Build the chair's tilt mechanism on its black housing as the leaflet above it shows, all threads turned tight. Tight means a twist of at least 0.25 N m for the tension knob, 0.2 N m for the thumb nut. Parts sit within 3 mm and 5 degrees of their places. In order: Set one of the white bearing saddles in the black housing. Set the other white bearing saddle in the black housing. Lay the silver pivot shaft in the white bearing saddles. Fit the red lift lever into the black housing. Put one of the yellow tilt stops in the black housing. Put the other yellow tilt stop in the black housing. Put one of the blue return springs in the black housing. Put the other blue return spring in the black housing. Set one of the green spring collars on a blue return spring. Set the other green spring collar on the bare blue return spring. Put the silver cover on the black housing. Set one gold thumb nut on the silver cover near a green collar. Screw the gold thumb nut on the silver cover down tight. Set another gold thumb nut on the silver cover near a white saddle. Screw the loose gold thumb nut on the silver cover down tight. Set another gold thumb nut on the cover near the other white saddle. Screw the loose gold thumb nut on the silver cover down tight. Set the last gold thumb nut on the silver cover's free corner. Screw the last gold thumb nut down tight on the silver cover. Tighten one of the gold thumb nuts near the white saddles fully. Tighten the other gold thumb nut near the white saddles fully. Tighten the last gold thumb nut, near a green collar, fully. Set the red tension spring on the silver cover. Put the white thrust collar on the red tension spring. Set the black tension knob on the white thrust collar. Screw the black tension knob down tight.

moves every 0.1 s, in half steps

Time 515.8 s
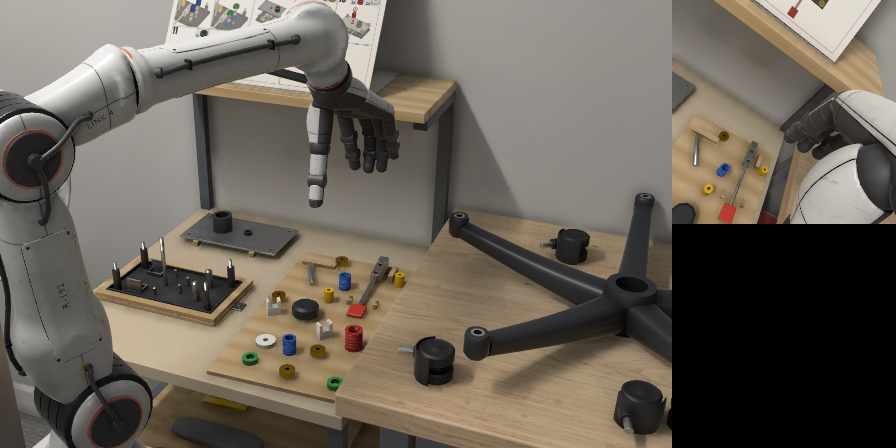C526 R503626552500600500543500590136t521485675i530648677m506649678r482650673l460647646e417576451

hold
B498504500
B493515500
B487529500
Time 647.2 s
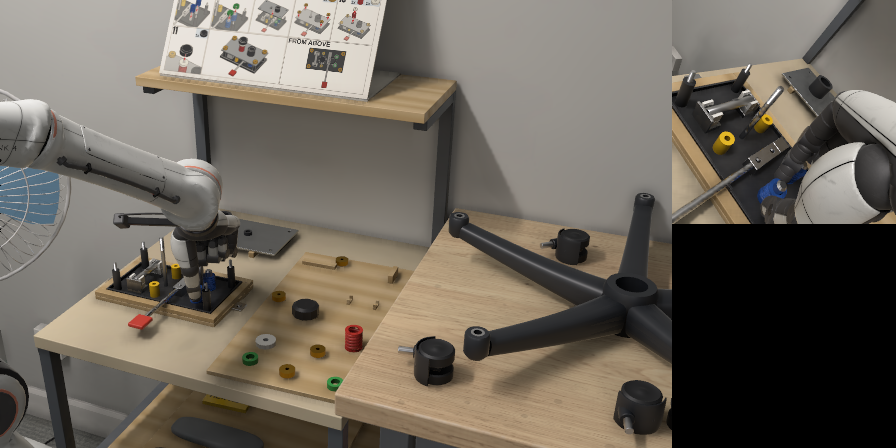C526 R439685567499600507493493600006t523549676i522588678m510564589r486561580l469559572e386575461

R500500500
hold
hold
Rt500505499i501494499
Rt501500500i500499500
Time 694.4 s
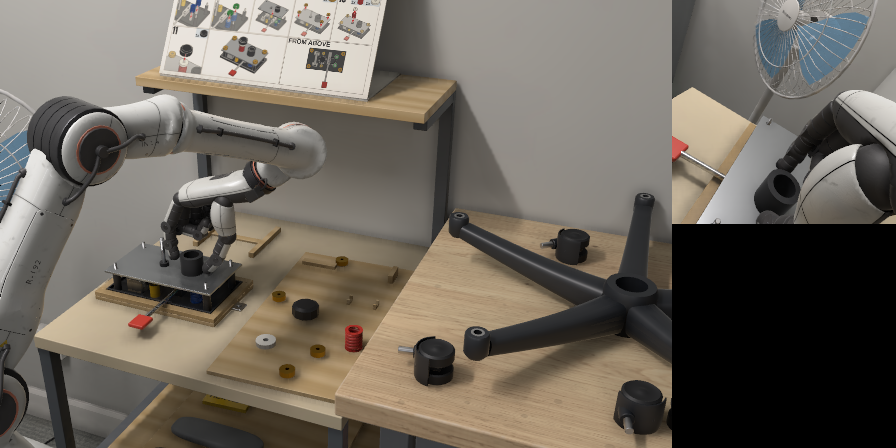C526 R437675574475597496408478534029t522532676i521603677m509562601r486558587l469557579e418591497

Rm500500503
Rt499494501m500500503r500500503
Rr500501502l500500501
Rt499494502
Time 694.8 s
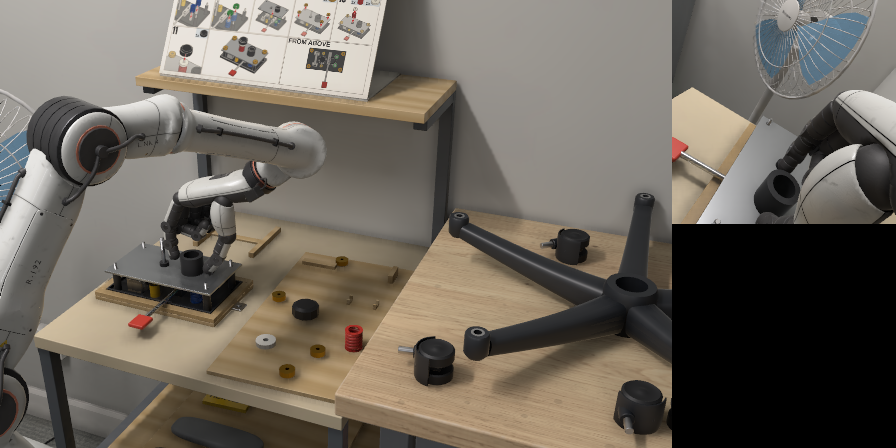C526 R437675574475597496408478534029t521531676i521602677m509562604r486556592l470556584e418591497

R500496497m500500501r499501502
R500480497t499493501
R498468499
R498462499t501503499
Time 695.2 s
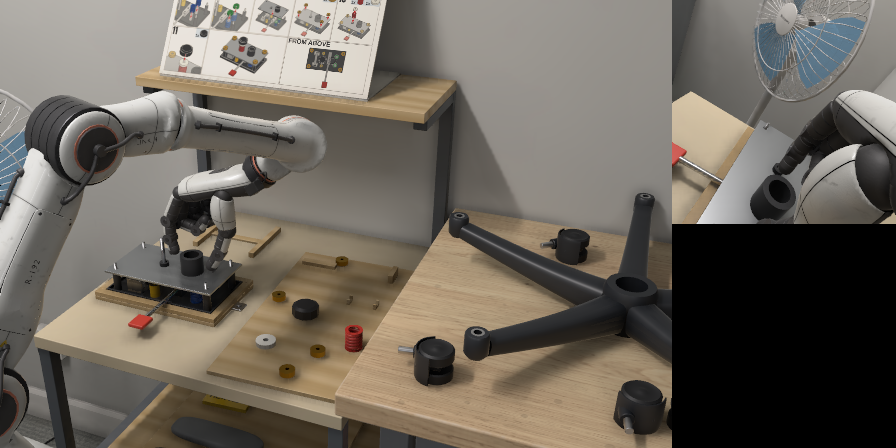C526 R437671574475597496408478534035t520525678i521602677m509561605r486557594l469556584e418590496

R498466499t501505499
R500470497t501505499
R498472499
R498476499t500501500
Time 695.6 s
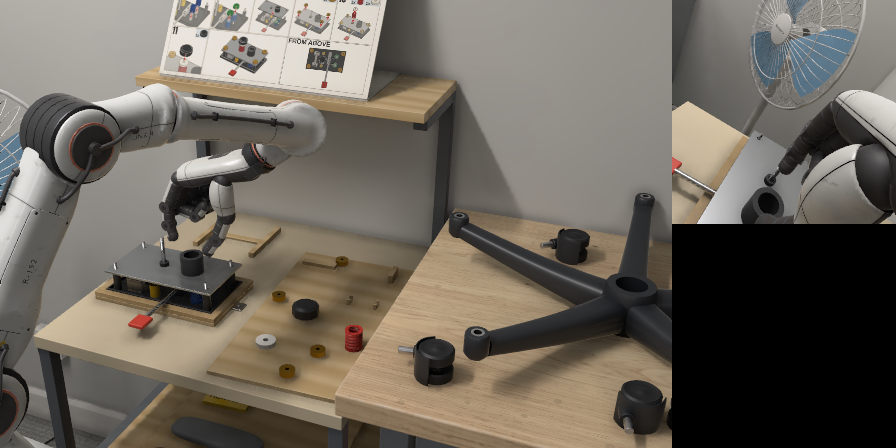C526 R437665574475597497408478534030t522530676i521602677m509561605r486557594l469556584e417589495

R498482499
hold
hold
hold
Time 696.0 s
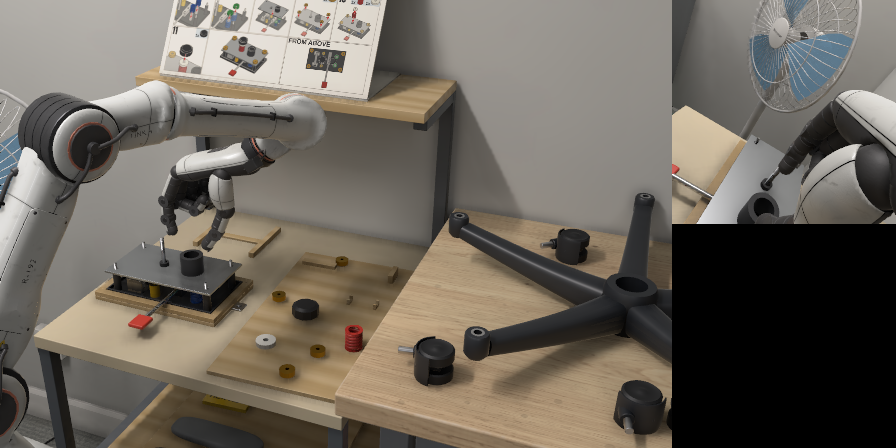C526 R437663574475597496408478534030t521531677i521602677m509561605r486557594l469556584e416589495

hold
Ri500500501
Rt500496501i500506502
Rt499483503i499520503
Rt500472502i499529501
Rt500462498i500536497
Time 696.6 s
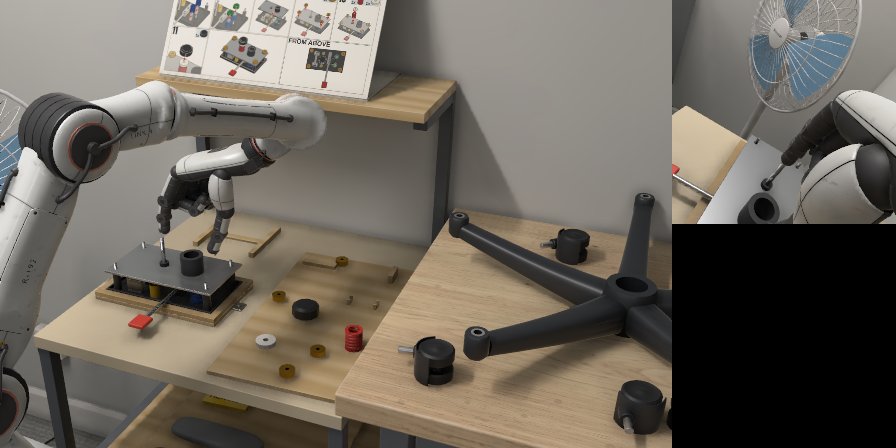C526 R437663574475597496408478534058t521513679i520623681m509562605r486557594l469556584e417589495

Rt500471496i501525496
Rt500484496
hold
hold
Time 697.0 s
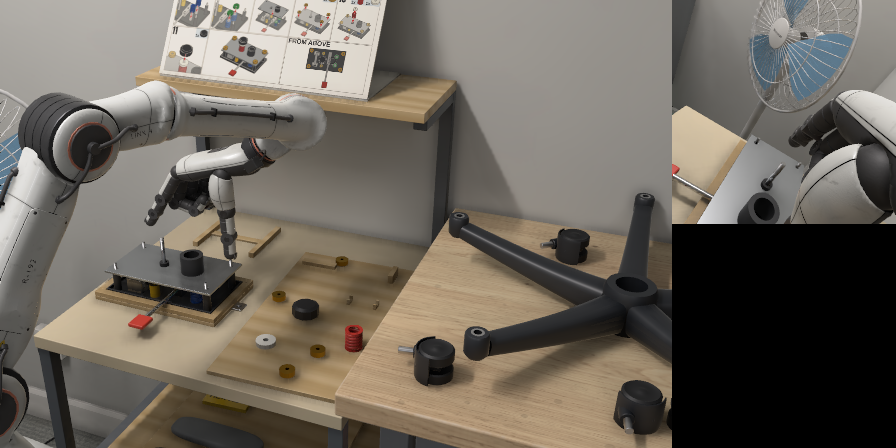C526 R437663574475597496408478534098t521485675i521647677m509562605r486557594l469556584e417589495

hold
hold
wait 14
R516502503500502500500t500509502i500496501
R536510510500508497500t500515502i500491502
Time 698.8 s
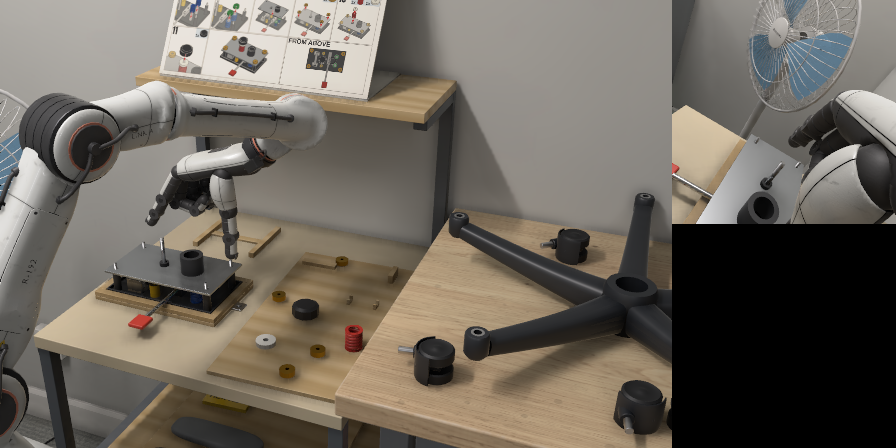C526 R438663575475597496409478534096t521486676i521645677m509562605r486557594l469556584e417589495

R562520520501516496500t500516501i500488501
R584524528502524494500t500511500i500493499
R597528532502532491500t500510500i500496498
R599530533504538490500t500512500i500494499
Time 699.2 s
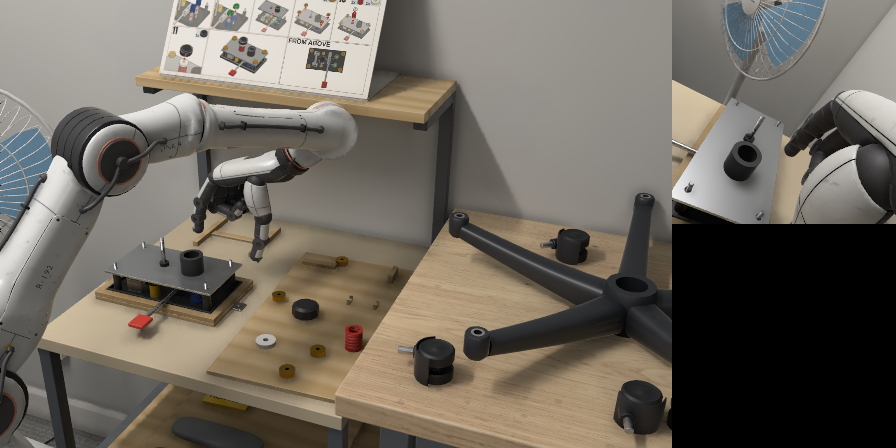C526 R455668581478598500415481549071t521504677i522631678m509562605r486557594l469556584e426595498

R602530536503542487500t500511500i500490500
R602530536502544486500t500510500i500489500
R602530536503546484500t501508498i500489500
R602530536503544484500t500509493i500489495
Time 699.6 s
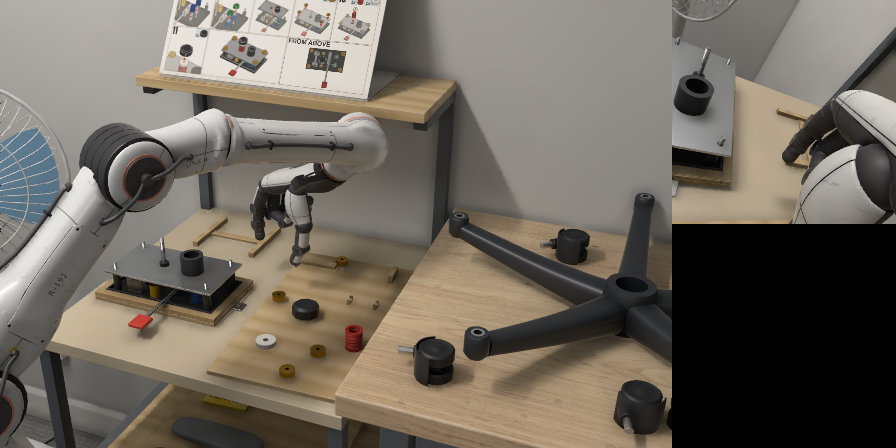C526 R477676589487599505434488574050t522518676i522618678m509562605r486557594l469556584e433601499

R603530537502542486500t500509486i500488488
R600530537502540486500t500507486i501488480
R590532534503532487500t500503492i502491484
R577530530505524488500t501506491i501497492
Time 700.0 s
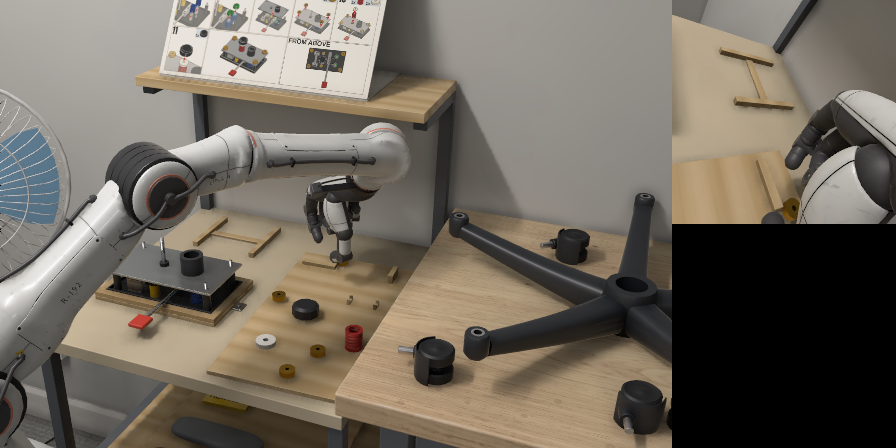C526 R499683597496600506456493589031t522529661i523601658m509562605r486557594l469556584e440610502

R554530521502514491500i501498498
R526524510498506496500t501504495i500499500
R506512502t501501499
hold
